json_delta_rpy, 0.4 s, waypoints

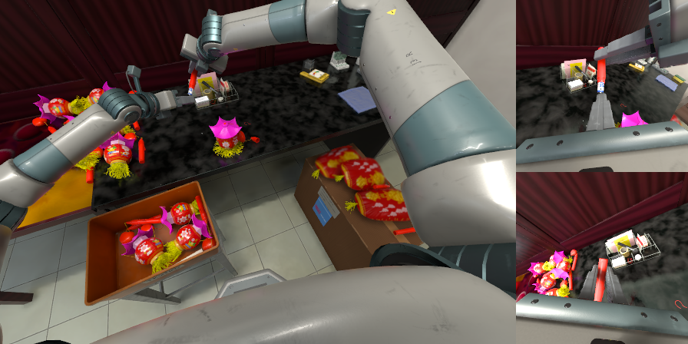R 871 36 240, 69 33 -64, -9 -85 -52, 20. L 784 73 184, 68 -56 -47, -41 -82 39, 0. Camera 127 -16 613, 55 -14 -82, -24 -97 0

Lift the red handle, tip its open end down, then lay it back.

{"right": {"position": {"x": 11.1, "y": -3.8, "z": -26.2}, "rotation": {"roll": 8.0, "pitch": 16.6, "yaw": 1.0}, "grip": 0.11}, "left": {"position": {"x": -0.1, "y": -0.1, "z": 0.2}}}
